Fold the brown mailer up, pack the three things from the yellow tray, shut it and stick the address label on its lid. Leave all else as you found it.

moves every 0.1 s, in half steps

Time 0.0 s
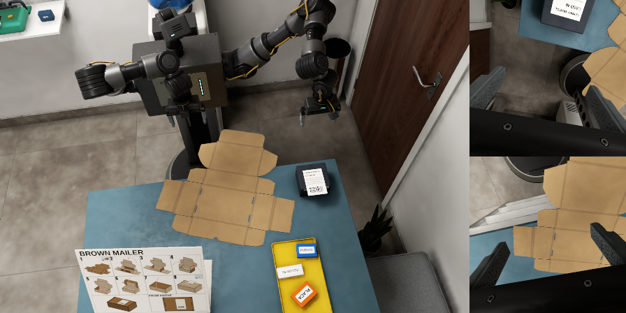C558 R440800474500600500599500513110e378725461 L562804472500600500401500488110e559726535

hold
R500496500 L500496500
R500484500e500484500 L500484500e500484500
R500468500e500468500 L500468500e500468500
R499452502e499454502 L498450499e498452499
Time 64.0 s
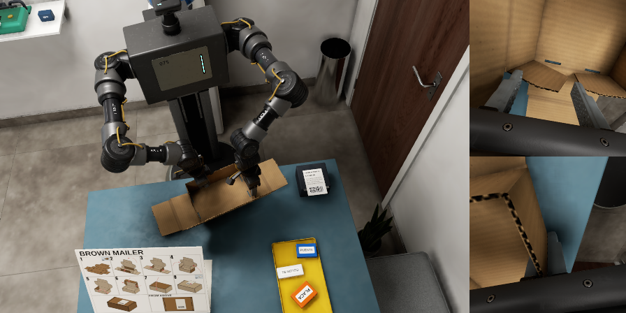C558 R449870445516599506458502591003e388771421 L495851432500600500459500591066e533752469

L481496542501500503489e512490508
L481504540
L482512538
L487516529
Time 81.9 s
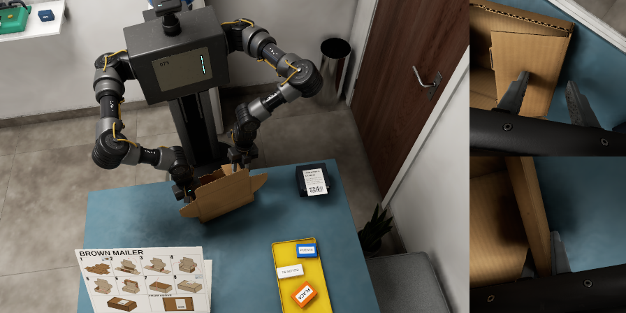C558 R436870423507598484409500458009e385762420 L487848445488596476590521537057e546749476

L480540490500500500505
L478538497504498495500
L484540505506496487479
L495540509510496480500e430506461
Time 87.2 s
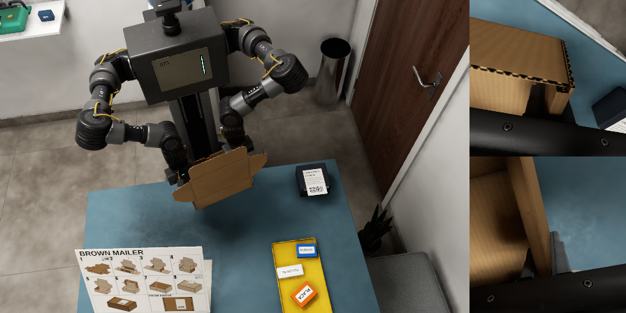C558 R436838423507598484409500458009e380738424 L488838447508598484591500542009e532736472

L502500501
hold
hold
R501498503
hold
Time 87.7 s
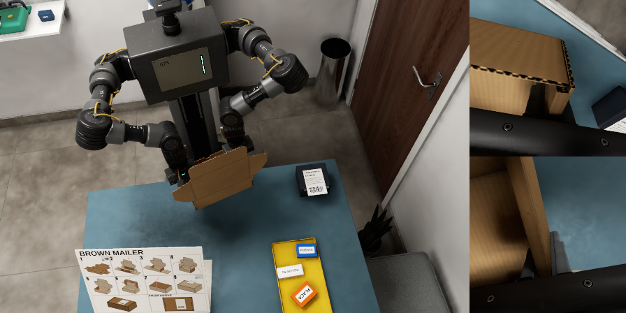C558 R436838423507598484409500458009e380738424 L488837447508598484591500542009e532736472

hold
hold
B500500504
B500500512
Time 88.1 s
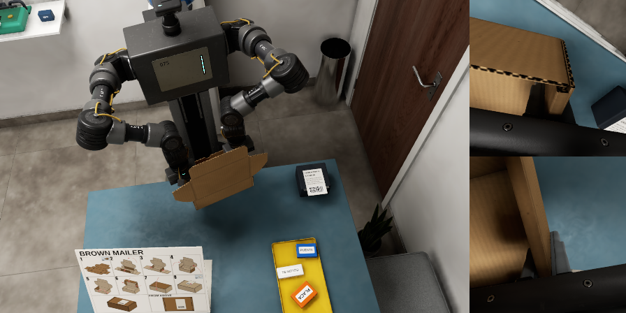C558 R437837423507598484410500457009e380737424 L488837448508598484591500542009e532736472

B500500522
R504500501 B500500531
R506498502 B500500538
B500500546
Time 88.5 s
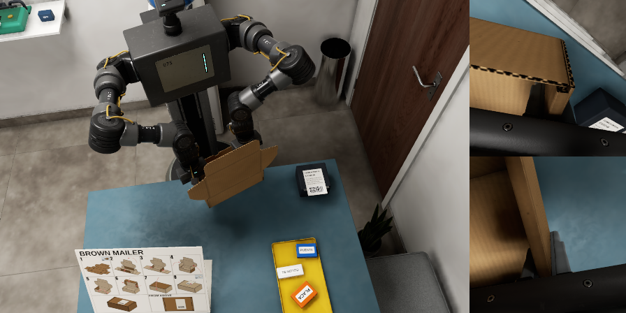C558 R449838425509598485414500449009e390738420 L498838454509598485586500551009e538736481

L501500503 B500500554
B500500562
R504498502 B500500567
B500500572
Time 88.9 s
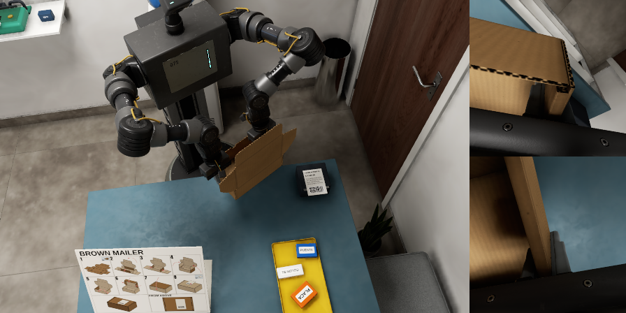C558 R471838431511598487425500434009e413737416 L514838469512598487576500565009e548736501

B500500577
B500500582
R500498503 B500500584
B500500586
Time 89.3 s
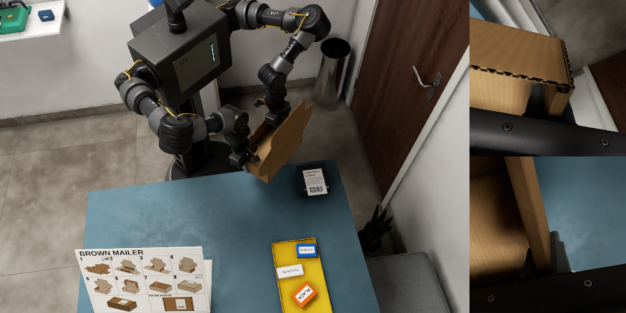C558 R494838443514598489440500420009e444737417 L529838489514598490561500579009e556736531

L500500503501498499500 B500500587
B500500588
B500500587
B500500584
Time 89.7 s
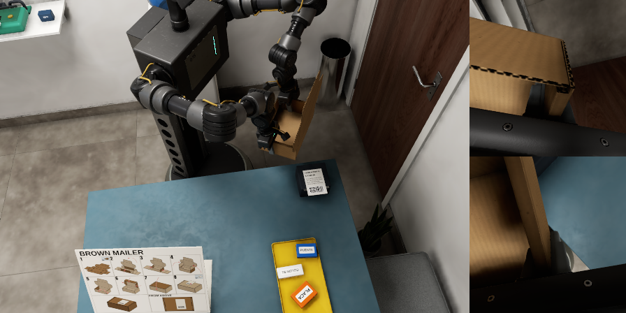C558 R522838466516598494464500407009e477737426 L542838520516598494536500593009e557736564

B500500581
L499500498502500499500 B500500578
B500500573
B500500567
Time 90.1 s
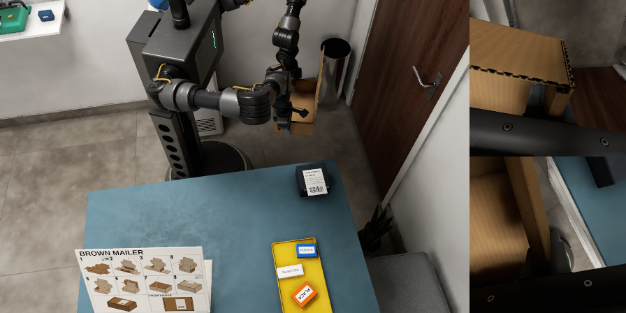C558 R536838487517598497483500401009e503737441 L546838543517598497517500598009e551736593

B500500561
B500500554
B500500547
B500500540
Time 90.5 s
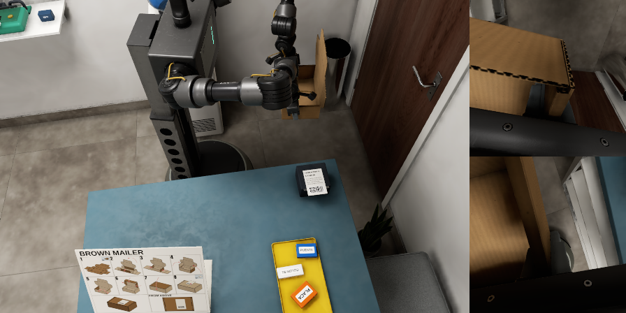C558 R545837505517598499499500400009e520737455 L545838563517598500501500600009e542736613

R500500498 L499500496 B500500532
B500500522
B500500513
R498498496 B502500505
